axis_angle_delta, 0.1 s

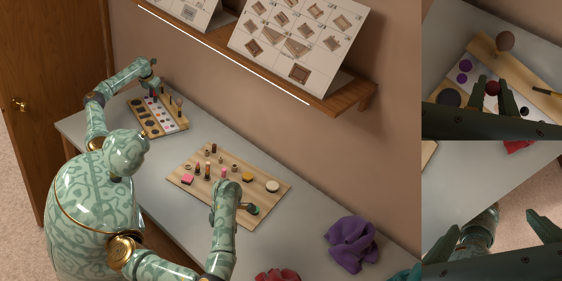R 417 -232 199, 0 0 -100, 0 -100 0, 110. L 440 759 92, 34 25 -91, 58 -81 0, 20. Base. Camera 25 -1054 1413, 28 70 -66, 94 -33 5

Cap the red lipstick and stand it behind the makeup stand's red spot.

right position: 0.0 0.0 0.0
left position: 0.0 0.0 -0.5; gripper: 0.0
base: 0.0 0.0 0.0
